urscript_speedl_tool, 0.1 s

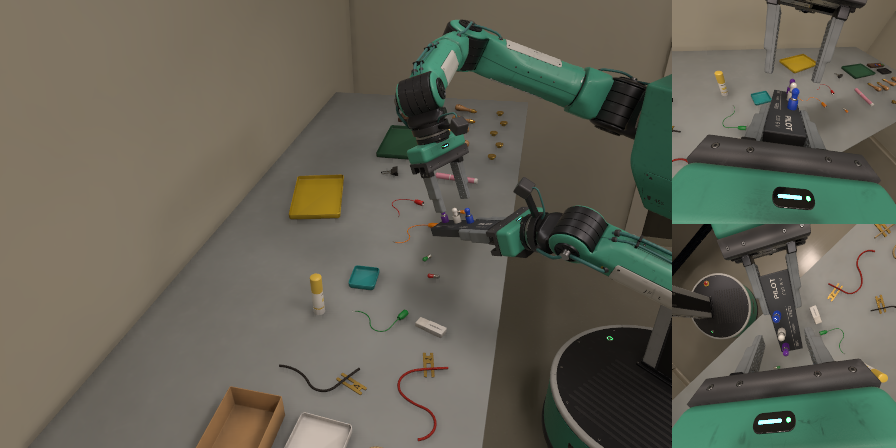R 184 581 943, 27 92 -30, -78 2 -63, 59. L 221 621 896, -62 37 69, 74 0 67, 43. Camera 832, -4 55 83, 100 7 0

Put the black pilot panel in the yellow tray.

speedl(in_tool([-0.019, 0.006, 0.008, 0.01, 0.00, -0.11]), a=5) # right
rq_move(117) # right
speedl(in_tool([0.000, 0.000, 0.000, 0.00, 0.00, 0.00]), a=5) # left
rq_move(177) # left
